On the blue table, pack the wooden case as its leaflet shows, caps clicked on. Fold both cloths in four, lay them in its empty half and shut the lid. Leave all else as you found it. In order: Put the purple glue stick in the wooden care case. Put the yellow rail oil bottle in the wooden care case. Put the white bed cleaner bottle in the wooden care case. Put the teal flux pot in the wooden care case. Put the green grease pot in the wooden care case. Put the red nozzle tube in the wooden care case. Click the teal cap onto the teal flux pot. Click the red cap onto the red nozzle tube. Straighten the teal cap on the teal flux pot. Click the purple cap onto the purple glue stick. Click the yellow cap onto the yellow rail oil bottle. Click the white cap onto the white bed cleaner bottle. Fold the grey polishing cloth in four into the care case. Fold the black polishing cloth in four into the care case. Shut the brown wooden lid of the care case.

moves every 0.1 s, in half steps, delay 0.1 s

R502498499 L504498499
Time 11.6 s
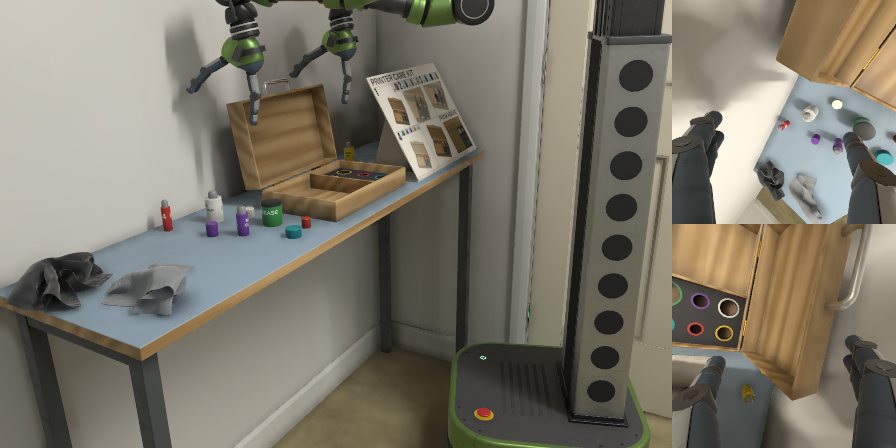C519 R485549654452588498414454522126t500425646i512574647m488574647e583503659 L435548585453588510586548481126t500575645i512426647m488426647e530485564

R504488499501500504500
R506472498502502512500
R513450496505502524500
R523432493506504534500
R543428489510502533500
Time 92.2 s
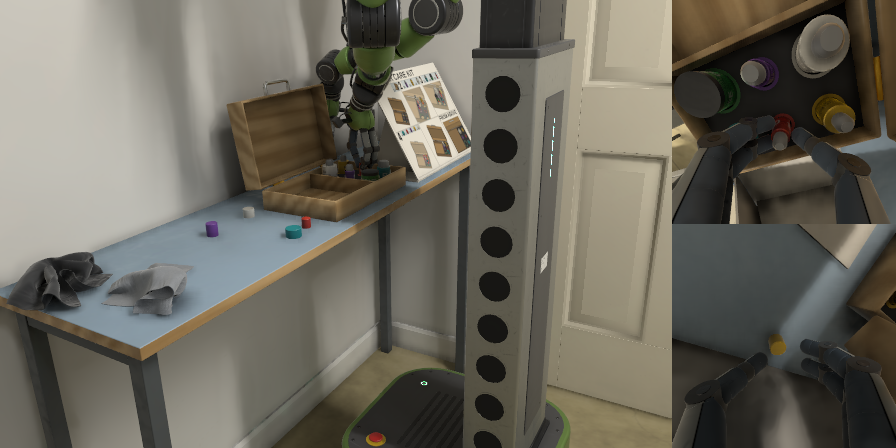C519 R485598689487597480503480402035t500473645i512526646m488526647e556507634 L510597640502600496448504585019t500518646i512481647m488483646e515507547

hold
hold
L502496499
L502480499
L499458496
L495440484500498500500
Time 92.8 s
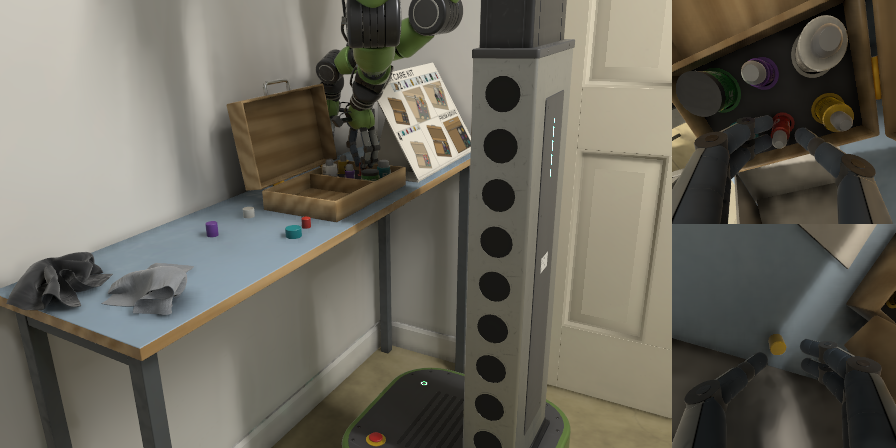C519 R485598689487597480503480402035t500473645i512526646m488526647e556507634 L510596640502600496448504585023t500521646i512480647m488480646e515507547

L489432466500494500500
L478446439501486502500
L469466420501482502500
L474484429501484502500
hold
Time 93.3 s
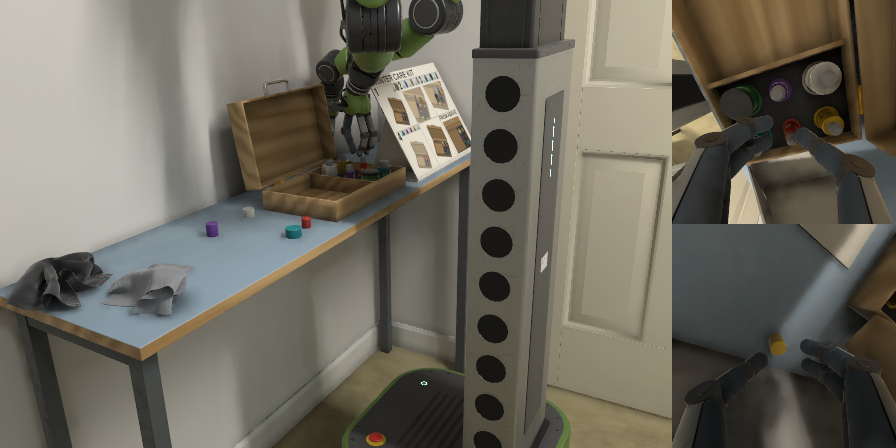C519 R485598689487597480503480402035t500473645i512526646m488526647e556507634 L507586632502600497442504581023t500521646i512480647m488480646e514509537

hold
hold
hold
hold
L486498463501492502500t500504500i500496500m500496501
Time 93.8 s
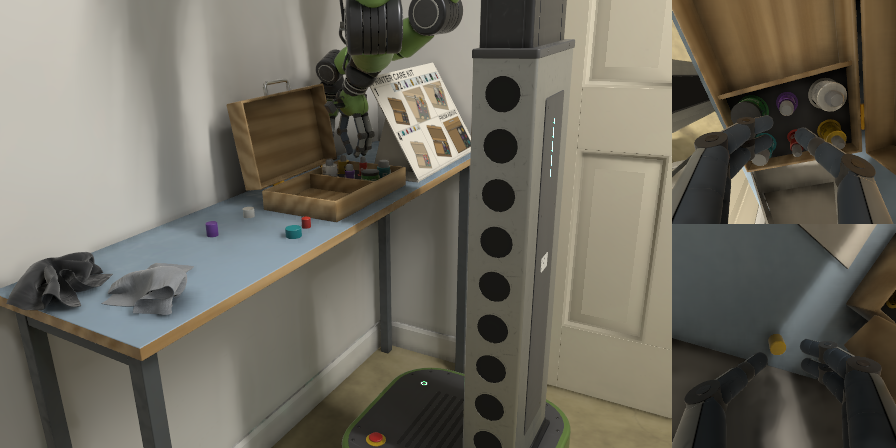C519 R485598689487597480503480402035t500473645i512526646m488526647e556507634 L505586628501600497440503580023t500521646i512480647m488480646e514509532

L474498427501484502500t500512500i500488500m500488501
L461498396504476502500m500488500
R500498497 L458496386504474502500
L456496383504474502500
L456496383502474503500
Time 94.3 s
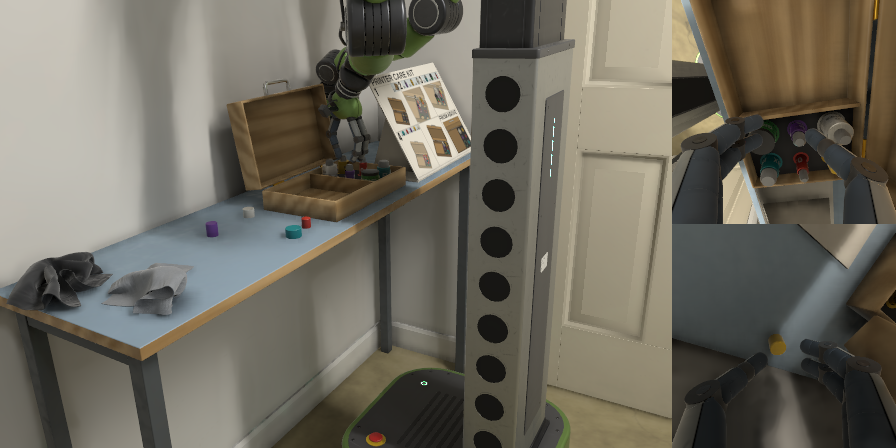C519 R485598689487597480503480402035t500473645i512526646m488526647e556507634 L500586614501600499431502572046t500532646i512469647m488469646e514509520

L454498384502472503500
L454500384501472502500
L454504384501470502500
L454506384498468501500
L454508384498466501500
